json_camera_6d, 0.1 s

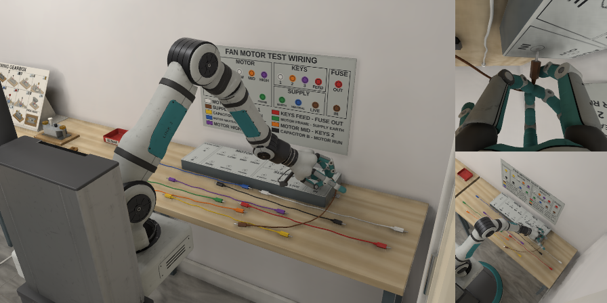R 332 83 1355, 86 40 32, 39 -92 10, 0, tips 0 -5 133, 29 -9 147, 5 4 133, -6 5 134, -111 -36 130. Base. Camera 814, -5 -88 -46
{"arm": {"position": [0.332, 0.083, 1.355], "rotation": [-0.329, -0.038, 0.944, 0.391, -0.915, 0.100], "gripper": 0.000, "thumb": [0.000, -0.005, 0.133], "index": [0.029, -0.009, 0.147], "middle": [0.005, 0.004, 0.133], "ring": [-0.006, 0.005, 0.134], "little": [-0.111, -0.036, 0.130]}, "base": [0.000, 0.000, 0.000]}

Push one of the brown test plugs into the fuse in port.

{"arm": {"position": [0.329, 0.083, 1.355], "rotation": [-0.329, -0.038, 0.944, 0.391, -0.915, 0.100], "gripper": 0.007, "thumb": [0.000, 0.013, 0.116], "index": [0.029, -0.009, 0.147], "middle": [-0.007, -0.010, 0.118], "ring": [0.006, -0.008, 0.117], "little": [-0.111, -0.036, 0.129]}, "base": [0.000, 0.000, 0.000]}
